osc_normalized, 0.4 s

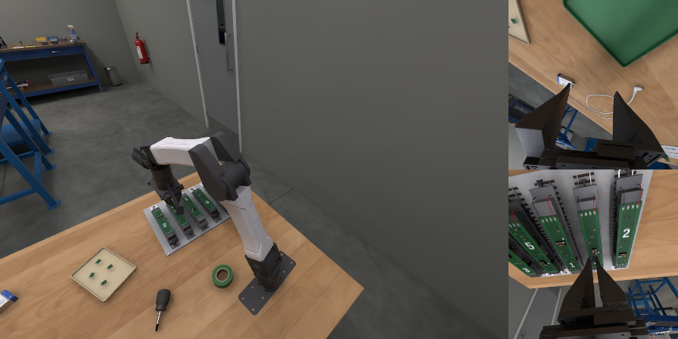R 446 -237 932, 24 -4 -97, 7 100 -2, 9. L 350 315 985, 40 -10 -91, -38 89 -26, 75. Camera -101 -63 1507, 53 -57 -63, -73 -68 0

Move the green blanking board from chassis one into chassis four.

[0.001, 0.013, -0.009, 0.007, -0.007, -0.096, 0.85, 0.000, 0.000, 0.000, 0.000, 0.000, 0.000, -1.00]
